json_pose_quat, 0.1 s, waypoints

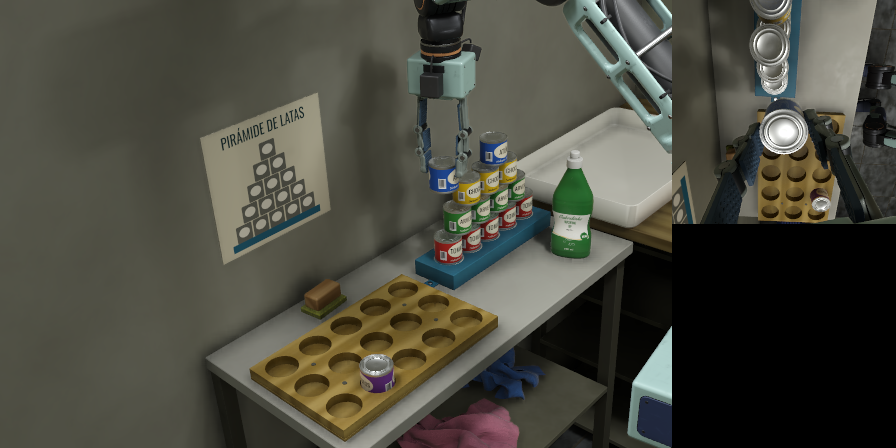R 552 -175 243, 1 1 -100, -98 -18 -1, 49. Camera -126 871 795, 59 -66 -47, -78 -62 -9
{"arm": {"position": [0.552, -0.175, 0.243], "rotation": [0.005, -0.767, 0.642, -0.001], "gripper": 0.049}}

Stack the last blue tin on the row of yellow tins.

{"arm": {"position": [0.559, -0.281, 0.252], "rotation": [0.004, -0.669, 0.743, -0.004], "gripper": 0.041}}
